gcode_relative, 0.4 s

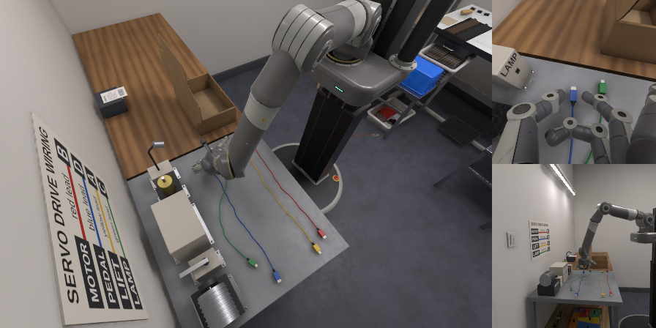R 603 -127 853, 4 -71 -71, -100 -6 0, 28, tips 0 -27 176, 30 126 155, 0 24 178, -30 -25 119. Camera 800 399 1669, -33 -42 -84, -80 61 1

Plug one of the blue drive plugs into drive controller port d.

G91 G1 X-0.8 Y-1.2 Z-9.2 A0.0 B0.0 C0.2 S28.2
